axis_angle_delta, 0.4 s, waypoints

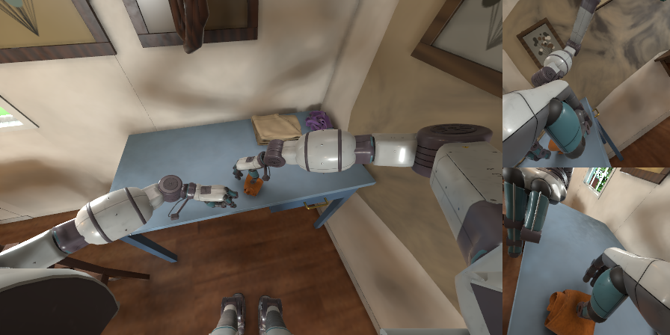R 567 27 854, 2 4 -100, 41 91 4, 47, tips 21 24 153, 30 92 154, 5 92 154. L 416 79 882, 4 -56 -83, -6 83 -56, 0, tips 30 -54 100, 26 -59 153, 8 -55 93. Base. Head 0 52. Camera 100 0 1543, 61 0 -79, 0 -100 0

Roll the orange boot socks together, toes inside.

right position: 0.0 0.3 0.4; rotation: 0.92 -0.38 -0.07 7.0; gripper: 5.8; thumb: 0.0 -0.7 0.1; index: 0.0 0.3 0.0; middle: 0.0 0.3 0.0
left position: -0.1 0.0 -0.1; rotation: 0.12 0.99 -0.06 0.1; thumb: 0.0 -0.1 0.0; index: 0.0 0.0 0.0; middle: 0.0 0.0 0.0
base: 0.0 0.0 0.0
head: 0.1 0.0
